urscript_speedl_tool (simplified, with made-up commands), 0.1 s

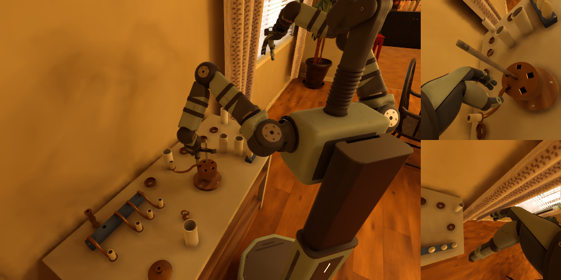R 269 311 1086, 0 100 0, -25 0 97, 81, tips 13 -11 103, 20 89 104, 5 90 105, -9 34 55. L -76 696 778, -1 100 -1, 6 -1 -100, 25, tips 12 -20 104, 20 -58 105, 5 -58 105, -8 -34 55. Base. Camera 1642, -1 60 80, 100 2 0

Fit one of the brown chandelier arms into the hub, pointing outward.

right: speedl(in_tool([0.006, -0.002, -0.001, 0.00, 0.00, 0.00]), a=5)
right: rq_move(0)
right: set_thumb([0.000, 0.000, 0.000])
right: set_index([0.000, 0.000, 0.000])
right: set_middle([0.000, 0.000, 0.000])
right: set_ring([0.000, 0.000, 0.000])
left: speedl(in_tool([0.003, 0.000, 0.063, 0.00, 0.00, 0.00]), a=5)
left: rq_move(175)
left: set_thumb([0.000, 0.000, 0.000])
left: set_index([0.000, 0.000, 0.000])
left: set_middle([0.000, 0.000, 0.000])
left: set_ring([0.000, 0.000, 0.000])
set_base([0.000, 0.000, 0.00])
